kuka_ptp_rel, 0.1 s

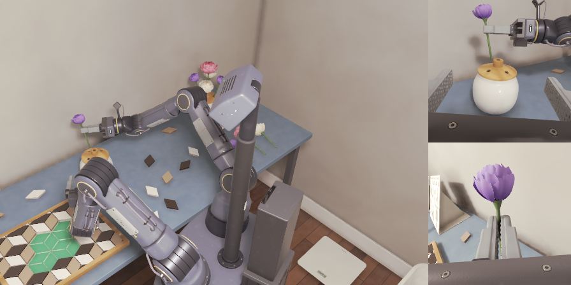R joints 5 51 -7 77 108 51 52, 731 -135 217, 75 66 -5, 63 -73 -25, 3. L joints -9 43 -21 116 118 74 16, 540 56 195, 61 -79 0, -79 -61 0, 110. Torso joints 507. Base. Camera -371 874 1322, 35 -70 -63, -87 -49 6

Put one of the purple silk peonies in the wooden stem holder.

R: PTP_REL {A1 -0.05, A2 0.09, A3 0.10, A4 0.01, A5 0.13, A6 -0.10, A7 -0.17}
R: GRIP(0.0)
